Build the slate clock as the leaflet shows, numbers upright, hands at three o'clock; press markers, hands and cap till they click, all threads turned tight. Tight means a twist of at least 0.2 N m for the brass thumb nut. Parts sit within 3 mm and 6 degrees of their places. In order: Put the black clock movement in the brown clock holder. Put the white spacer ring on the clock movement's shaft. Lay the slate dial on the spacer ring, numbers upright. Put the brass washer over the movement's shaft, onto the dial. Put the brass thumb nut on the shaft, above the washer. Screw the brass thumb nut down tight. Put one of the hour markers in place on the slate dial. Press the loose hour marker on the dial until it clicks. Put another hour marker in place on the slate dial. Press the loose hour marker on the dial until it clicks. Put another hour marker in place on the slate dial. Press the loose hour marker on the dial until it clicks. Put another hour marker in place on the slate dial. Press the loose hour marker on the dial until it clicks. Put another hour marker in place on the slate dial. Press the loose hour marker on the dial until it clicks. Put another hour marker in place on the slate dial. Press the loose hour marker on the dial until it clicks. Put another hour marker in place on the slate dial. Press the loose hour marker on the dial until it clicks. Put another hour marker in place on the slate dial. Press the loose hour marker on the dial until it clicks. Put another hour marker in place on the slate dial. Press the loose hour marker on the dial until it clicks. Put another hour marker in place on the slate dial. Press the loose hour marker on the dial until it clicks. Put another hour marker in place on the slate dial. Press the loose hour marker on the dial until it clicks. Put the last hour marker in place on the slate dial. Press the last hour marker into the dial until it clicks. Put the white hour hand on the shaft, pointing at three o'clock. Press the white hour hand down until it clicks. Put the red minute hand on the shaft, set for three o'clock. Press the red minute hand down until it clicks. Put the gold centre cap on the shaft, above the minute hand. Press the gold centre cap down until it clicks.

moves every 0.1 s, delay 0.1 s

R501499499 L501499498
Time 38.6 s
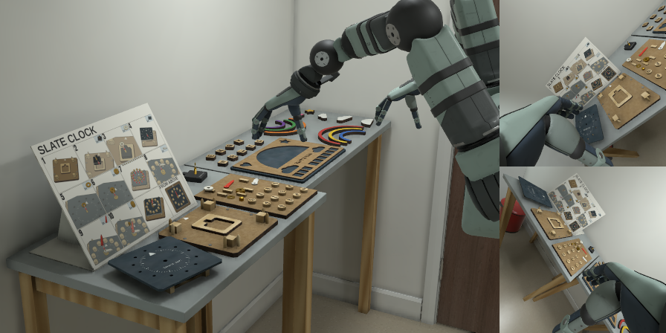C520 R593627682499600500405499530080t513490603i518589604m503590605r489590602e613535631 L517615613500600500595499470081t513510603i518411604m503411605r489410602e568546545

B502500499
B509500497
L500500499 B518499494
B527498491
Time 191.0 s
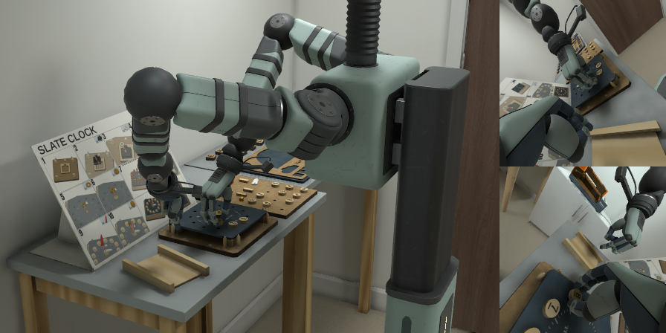C520 R481671631500600500431500428016t513524604i520552606m505553606r492535549e521572693 L461664603500600500485500401000t518463567i515460604m505464562r492466555e463571525

hold
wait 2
R502500502 L501499502
hold
hold
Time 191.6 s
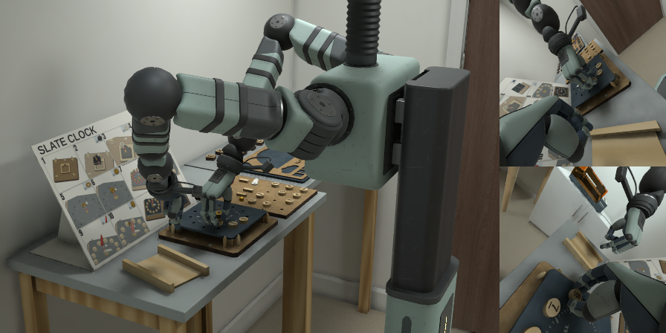C520 R481671631500600500431500428016t513524604i520552606m505553606r492535549e521572693 L461664604500600500485500401000t518463567i515460604m505464562r492466555e463571525

R502499501 L502500500
hold
hold
R501501500
R501503499500498501500
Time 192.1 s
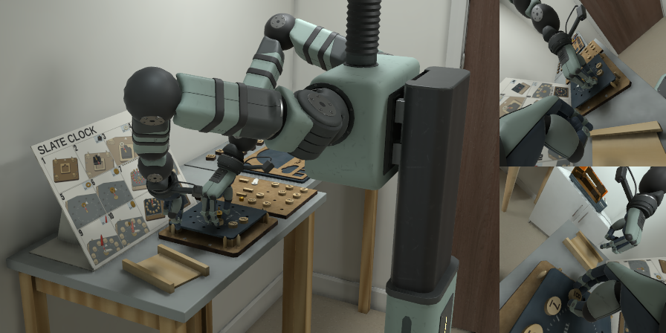C520 R481671631500600500431500428016t513524604i520552606m505553606r492535549e521572694 L461664604500600500485500401000t518463567i515460604m505464562r492466555e463571526

R501505499
R501505500500499500500
Re501506504
R502501500
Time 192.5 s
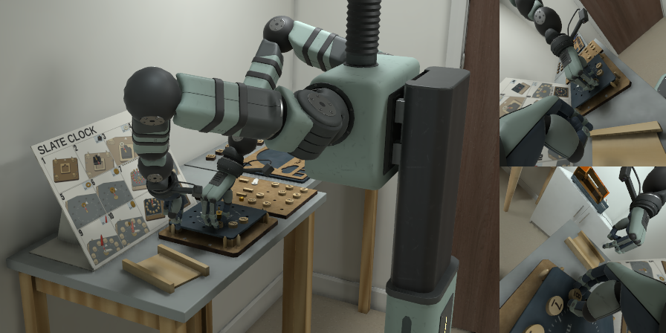C520 R481673631500600500432500427015t513524604i520552606m505553606r492535549e520574693 L461664604500600500485500401000t518463567i515460604m505464562r492466555e463571526

hold
hold
R501501501500501500500
R501502501500502500500t500504499i500498499
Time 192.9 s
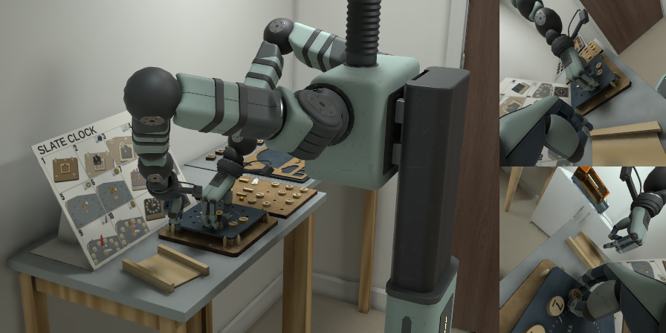C520 R481673631500600500432500427015t513524604i520552606m505553606r492535549e521575694 L461664604500600500485500401000t518463567i515460604m505464562r492466555e463571525

Rt500501500i500499500m500499500
R502501501t500499500i500501500m500501500
hold
Rt500499500i500501500m500501500
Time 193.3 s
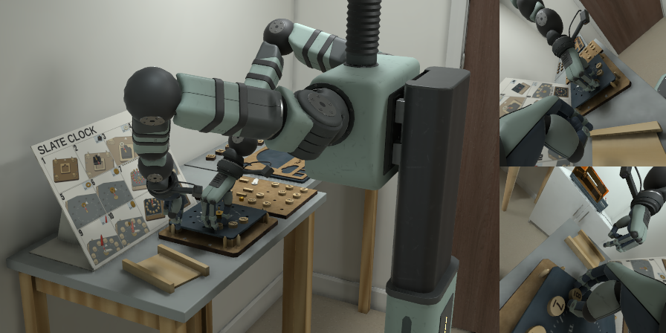C520 R481674631500600500431500428017t512523604i521553606m505553606r492535549e520576694 L461664604500600500485500401000t518463567i515460604m505464562r492466555e463571526

Rt500499500i500501500m500502500
Rt500497500i500504500m500504500
Ri500505500m500505500
R501500500t500499500
Ri500504500m500503500
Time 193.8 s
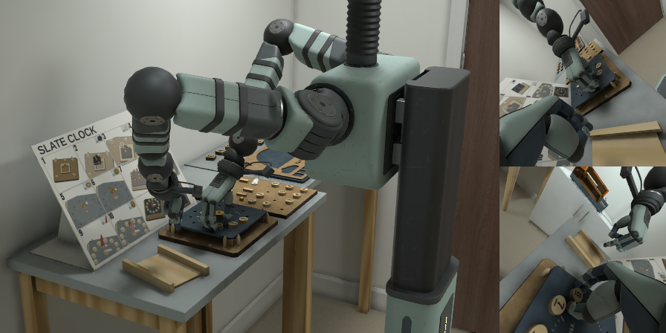C520 R481674631500600500431500428023t512520604i520556605m505557605r492535549e521576694 L461664604500600500485500401000t518463567i515460604m505464562r492466555e462571526

hold
R501496500m500502501
R501491500t500499500i500504501m500504501r500500501 L502499501
R502485501t500498500i500503500m500502500r500499503 L507499507
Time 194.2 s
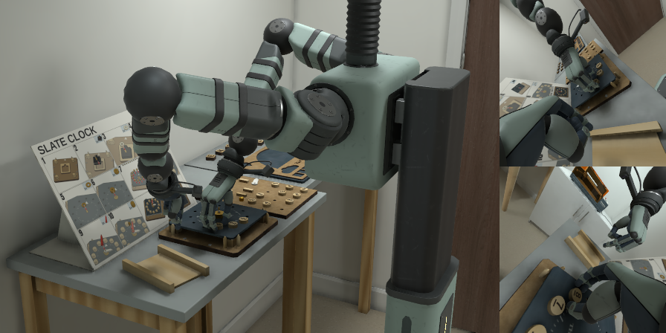C520 R481673631500600500431500428026t512521604i520559605m505560606r492535549e521575694 L461664604500600500485500401000t518463567i515460604m505464562r492466555e462571526

R504482503500498500500r500499504 L512499513
R510481512500494500500i499500500r500499504 L517499520
R517483522500490500500t500499501m500499500r500500503 L521499526
R525490533499489500500 L526499532
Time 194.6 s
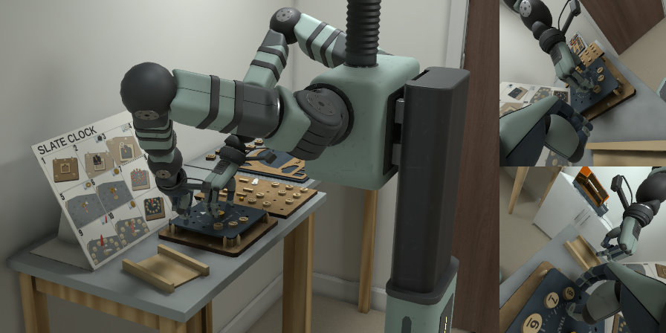C520 R484666634500600501435500424029t512519604i520561605m505561605r492534554e525569696 L466664610500600500485500401000t518463567i515460604m505464562r492466555e460570531

R531496540499489500500r500500501 L529499537
R533499542500488500500 L529500535501500501500
R533499542500488500500 L526501530e495504537
R532499541500488500500 L519505522
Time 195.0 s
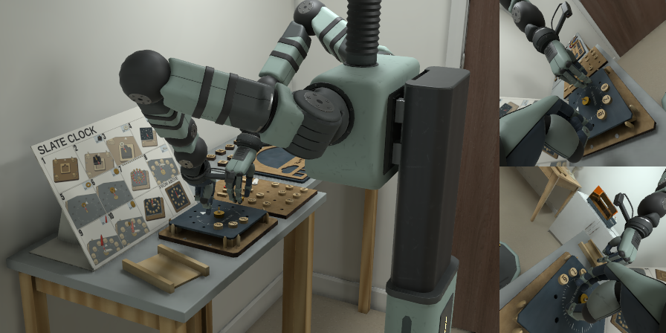C520 R496664652499600500450500413029t512519605i520561606m505560605r492534555e540565708 L478664625500600500485500401000t518463567i515460604m505464562r492466555e457568548

R532500540500488499500e537499516 L513508514
R532500541500489499500 L507505506
R532499541500489500500 L502501501
R532499541500488500500
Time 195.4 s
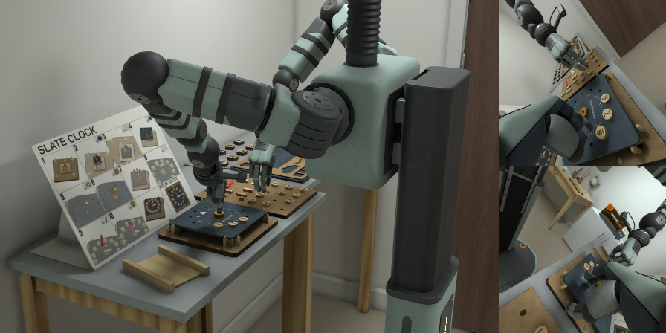C520 R510664671499600499466499406029t512519605i520561606m505560605r492534555e557564716 L482666631500600500485500401000t518463567i515460604m505464562r492466555e455571558

R532500541501488499500
R532500542501488499500 L500500499
R531500542500488500500
R531501541500488500500
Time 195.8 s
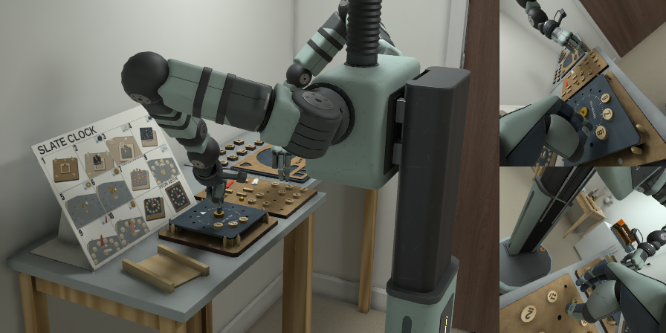C520 R524664690499600499483499401029t512519605i520561606m505560605r492534555e569561717 L482666631500600500485500401000t518463567i515460604m505464562r492466555e455571558

R530504540501489499500e500498499
R523514530501489499500e490506502
R516523519501488500500
R508524510501489500500
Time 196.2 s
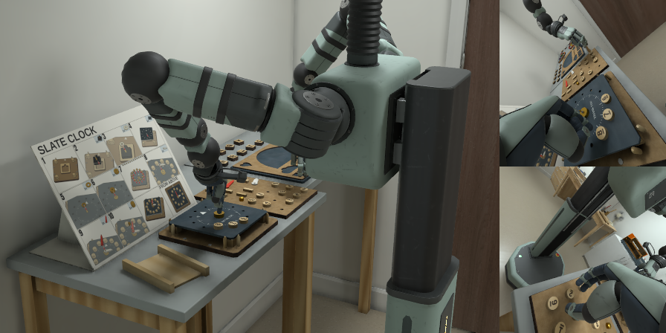C520 R536669705499600499501499400029t512519605i520561606m505560605r492534555e570561717 L482666631499600500485500401000t518463567i515460604m505464562r492466555e455571558

R503519502501492500500
R500510498501496500500
R500502498
R501499499500500500500
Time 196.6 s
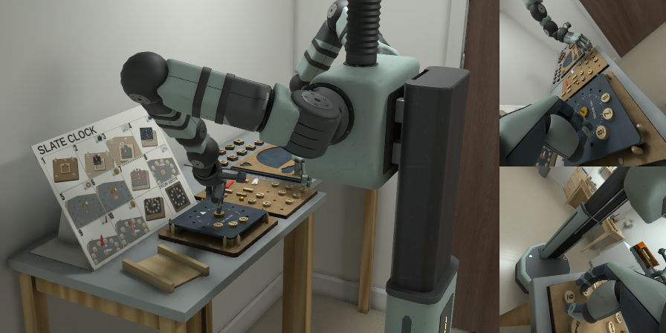C520 R536676707500600500511500401029t512519605i520561606m505560605r492534555e562566718 L482666631500600500485500401000t518463567i515460604m505464562r492466555e455571558

hold
hold
hold
hold
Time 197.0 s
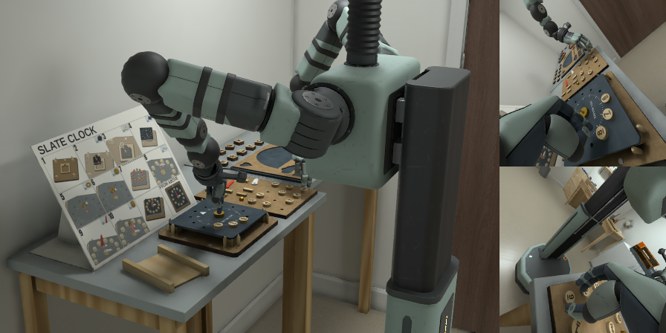C520 R537676707500600500511500401029t512519605i520561606m505560605r492534555e562566718 L482666631499600500485500401000t518463567i515460604m505464562r492466555e455571558

R500499498 L500500498
R500498497 L500500497
hold
hold
R500500499
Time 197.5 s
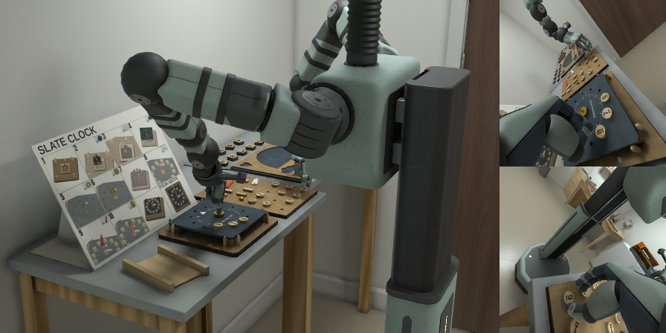C520 R536675707500600500511500401029t512519605i520561606m505560605r492534555e562566718 L482666631499600500485500401000t518463567i515460604m505464562r492466555e455571558

hold
R500502499 L500504499
R501508499 L500513499
R501511499 L500517499499500499500
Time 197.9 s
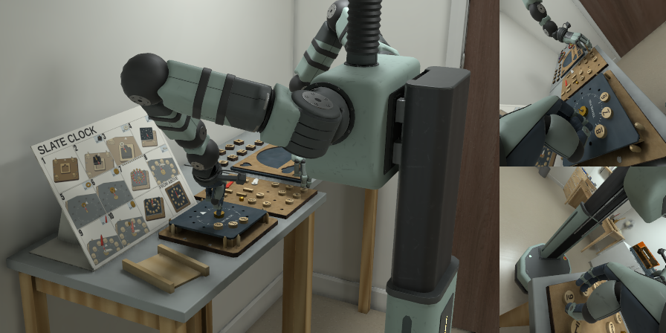C520 R536676707500600500511500401029t512519605i520561606m505560605r492534555e562566718 L482668631499600500485500401000t518463567i515460604m505464562r492466555e455572558

R500510499 L500514499
R500508499 L501511499
R501505499 L501510499
R501503498 L501511497i499496502
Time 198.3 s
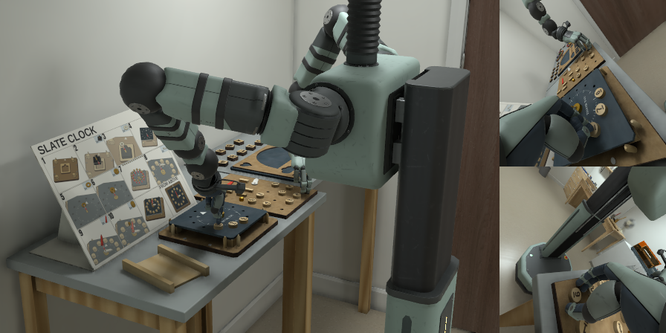C520 R536681707500600500511500401029t512519605i520561606m505560605r492534555e560570718 L482673632500600500485500401000t518463567i515462603m505464562r492466555e454576560

Li499495502
R500501499t501499500 Li499495502
hold
Rt501505500i500495500m500496500 Li499494502
Rt500506500i500494500m500495500 Li498493503
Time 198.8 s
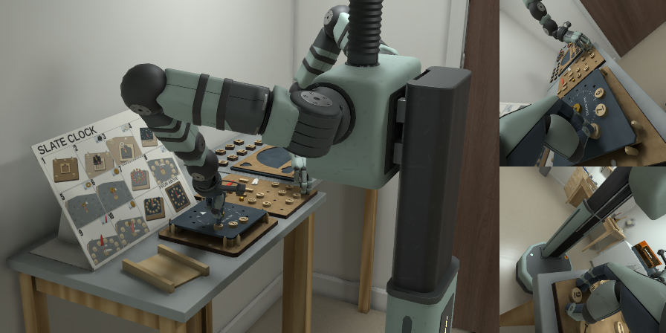C520 R536681707499600500511500401030t512518605i520561606m505560605r492534555e560570719 L482673632500600501486501401000t518463567i515465602m505464562r492466555e454577561

Ri500493500m500499500
Rt500507500i500494500 L500509494i498492503
Rt500504499i500498499m500498499 Li498491503
Rt501509498i500497499m500495499r500500499
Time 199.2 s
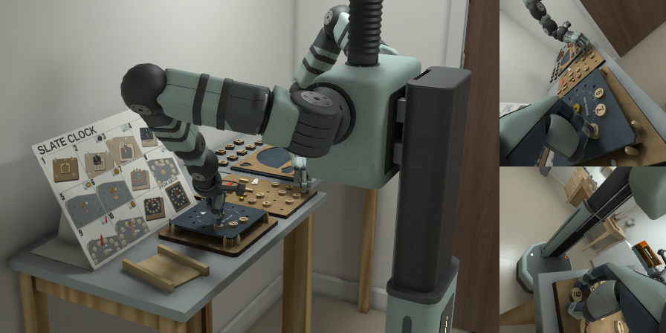C520 R536681707499600500511501401024t512520605i520555606m505558606r492534555e560570718 L482673632500600501485501401000t518463567i515465603m505464562r492466555e454577561

R500499498i500497499m500495499r500500497 L500505496i498493502
R500495499t501508498i500497499m500496499 L500499496i498492502
R500489499500501499500i499496499 L500490496i498492502
R501482498500502500500t500505499r500500498 L499480496i498491502
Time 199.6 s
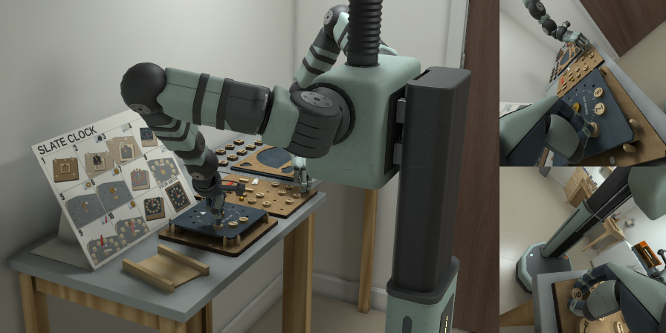C520 R536680707500600500511500401016t513525604i520553605m505555605r492534553e560570718 L482673631501600499485500401000t518463567i515462604m505464562r492466555e454576560

R499474496500506500500r500500498 L493477489i499496501
R495466491500512500500 L483480478i500501500e504489466
R486468482500516500500 L474487468
R476480470500517500500i500497499r500501499e518498501 L468495461
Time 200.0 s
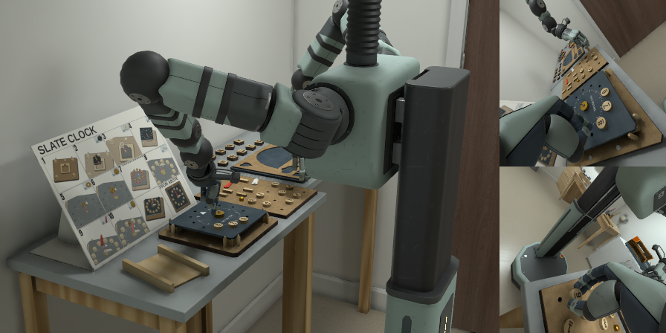C520 R535670705500600500501500400016t512525604i519553605m505554605r492534550e568562717 L478665626500600500485500401000t518463567i514459605m505464562r492466555e456570551

R468491463500517500500e507506504 L466499460
R466497461500517499500e496509504 L467500464
R466499461500517500500e489510503 L473500469
R466500461500517500500 L480500475
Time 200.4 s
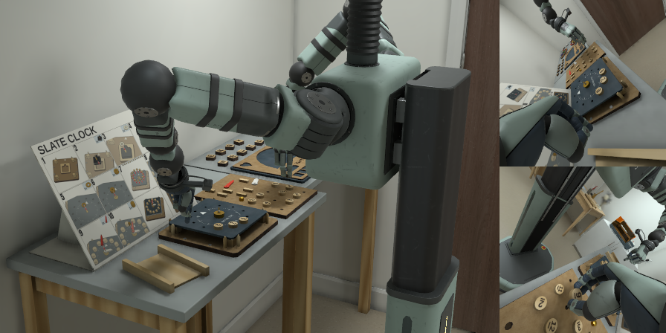C520 R522664691501600500475500403016t512525604i520553605m505554605r492535550e571563718 L464663610500600500485500401000t518463567i514460605m505464562r492466555e460570532

R467500461500517500500 L488500484
R467499461500517501500 L495500493
R467499461500517501500
R467500461500517501500
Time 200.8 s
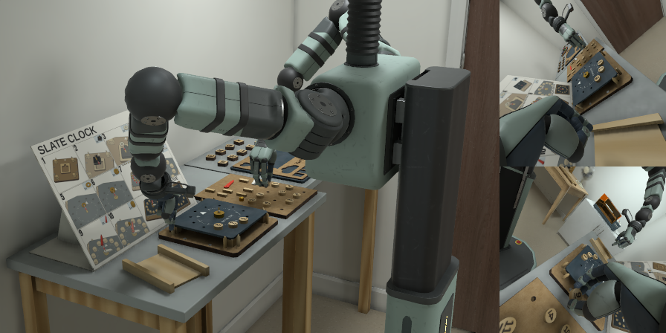C520 R507664673501600500451500413016t512525604i520553605m505554605r492535550e561565717 L457664603501600500485500401000t518463567i514460605m505464562r492466555e463571525

R466500461501517501500
R466500461501517500500
R467500461500517500500e457504477
R467500462500517501500e458504473
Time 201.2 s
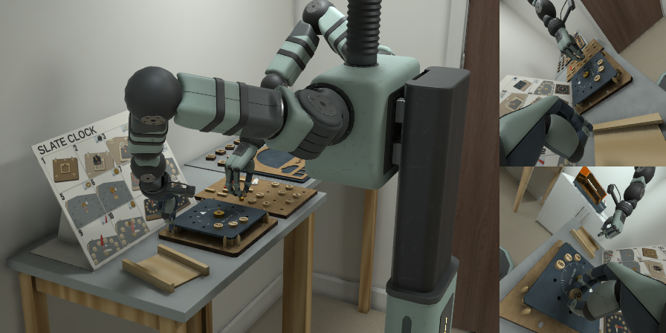C520 R492664656501600501430501428016t512525604i520553605m505554605r492535550e543566710 L457664603500600500485500401000t518463567i514460605m505464562r492466555e463571525

R468500463500517501500e458503467
R469501463500517501500e460503463
R474506470500517500500e466506465
R482512480500517500500e473510470 L501499500
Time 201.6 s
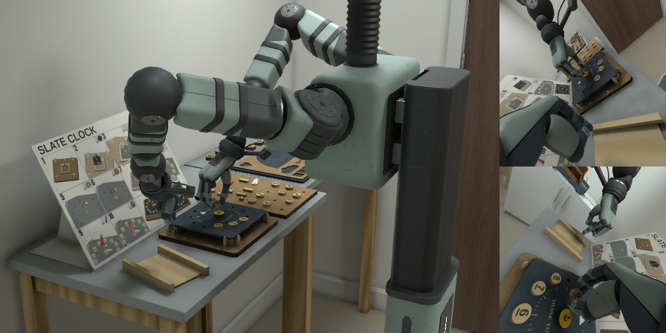C520 R478665639501600500414501449016t512525604i520553605m505554605r492535550e525567696 L457664603500600500485500401000t518463567i514460605m505464562r492466555e463571525

R491514489500516501500e480513478
R498513496500513501500e487512487
R501509499500508501500
hold
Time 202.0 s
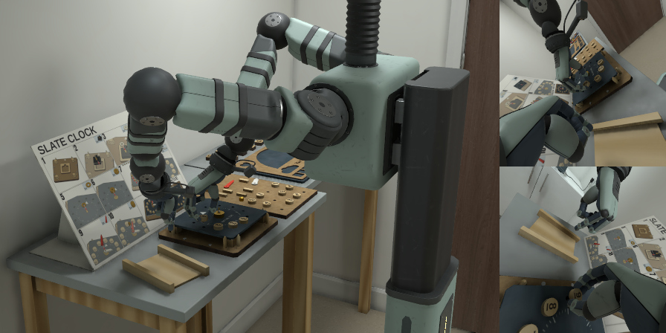C520 R472670633501600500405501470016t512525604i520553605m505554605r492535550e516571686 L457664603501600500485500401000t518463567i514460605m505464562r492466555e463571525

hold
hold
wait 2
R502500502 L502499502
hold
